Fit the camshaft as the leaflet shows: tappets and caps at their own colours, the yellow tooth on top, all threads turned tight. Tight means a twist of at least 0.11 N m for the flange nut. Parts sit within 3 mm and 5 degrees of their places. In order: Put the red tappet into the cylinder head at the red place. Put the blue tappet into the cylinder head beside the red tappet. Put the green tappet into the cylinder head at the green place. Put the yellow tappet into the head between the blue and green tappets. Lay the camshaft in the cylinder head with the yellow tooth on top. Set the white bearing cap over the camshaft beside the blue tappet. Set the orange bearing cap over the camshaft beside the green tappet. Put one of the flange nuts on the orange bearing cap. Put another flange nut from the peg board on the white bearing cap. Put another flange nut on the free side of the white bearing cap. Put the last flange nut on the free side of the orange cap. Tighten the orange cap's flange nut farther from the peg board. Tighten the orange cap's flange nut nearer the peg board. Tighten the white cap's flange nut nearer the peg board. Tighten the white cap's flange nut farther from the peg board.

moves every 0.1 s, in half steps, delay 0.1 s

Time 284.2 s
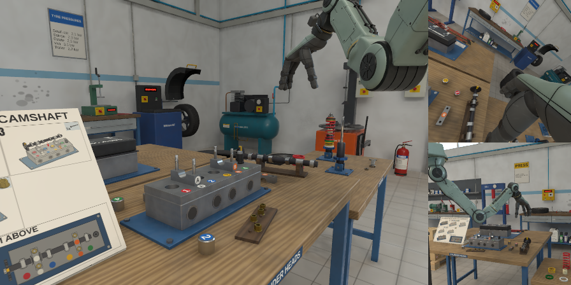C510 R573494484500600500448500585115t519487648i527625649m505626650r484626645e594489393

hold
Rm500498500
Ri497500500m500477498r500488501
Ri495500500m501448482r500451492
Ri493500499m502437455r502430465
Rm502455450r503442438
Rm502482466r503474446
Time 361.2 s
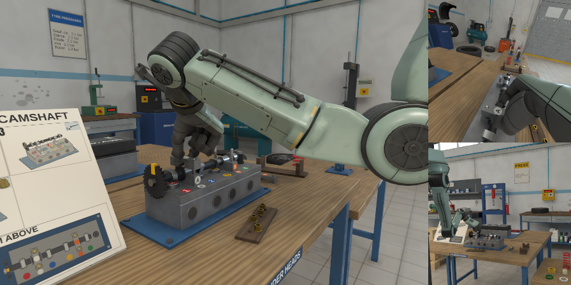C510 R484539403468591528567500575007t520538648i522573650m508554576r486551568e562519336

hold
hold
R500498500
hold
hold
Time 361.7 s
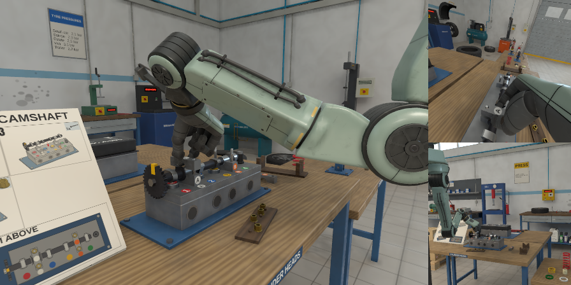C510 R484539402468591528567500575007t520538648i522573650m508554576r486551568e562519336

R500498500
hold
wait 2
Rt501509498i501491497
Rt501500500i500499500
Rt500499500i500501500
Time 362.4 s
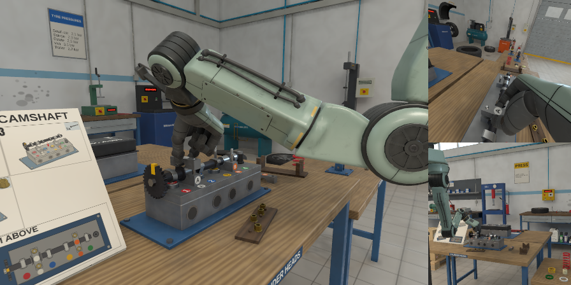C510 R484539402468591528567500575007t520537648i521573650m508554576r486551568e562519336

hold
Rt500500499i500501500
Rt500499500
Rt500495500i499506500m500500502r500499503
Rt500493501i499508500m500501505r500499506
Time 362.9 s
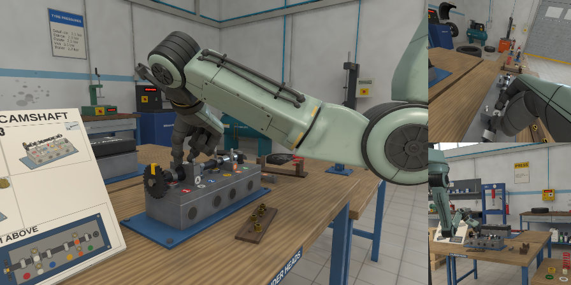C510 R484539402468591528567500575010t520535648i521576650m508554576r486551568e562519336

Rm500499505r500499506
Rm500498508r500499507
Rm500499505r500499506
Rt499500500m499502504r500499505
R503490499m500500503
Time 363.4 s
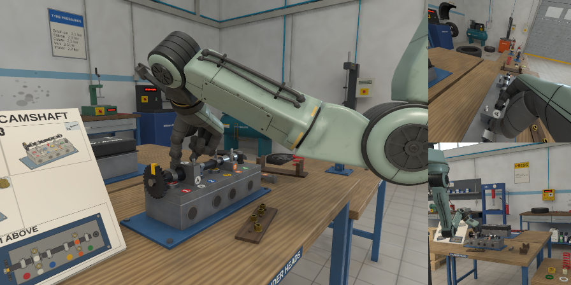C510 R484539402468591528567500575020t520529649i520583650m508553585r486549578e562519336

R505470496m500500503
R510464499
R513474509502498501500m500500502
R525486528502498504500
R541490554504500505500
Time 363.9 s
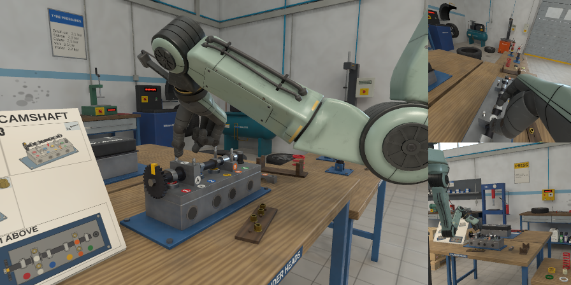C510 R487532404467590529566500575020t519529649i520583650m508553589r486549580e563519336

R555492570506498506500
R565494576506498509500
R568494578508498510500
R571496578509498508500
R573500574507500507500
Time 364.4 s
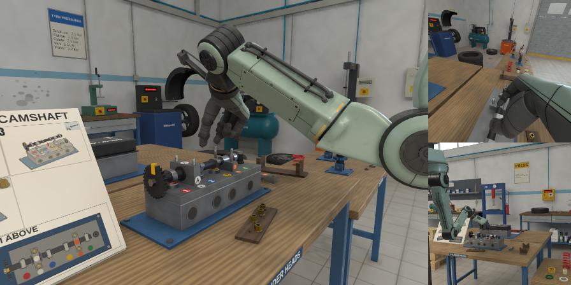C510 R503530424460586532564501577020t519529649i520583650m508553589r486549580e575522338

R578504570507500507500
R581512565507500504500
R581522558505500503500
R580534553
R578550549
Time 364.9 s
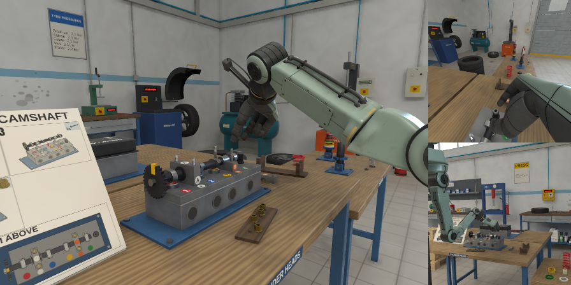C510 R525534442456582535563501577020t519529649i520583650m508553589r486549580e585523336

R574560548
R566564548
R561566552503502499500
R557568555
R551562550
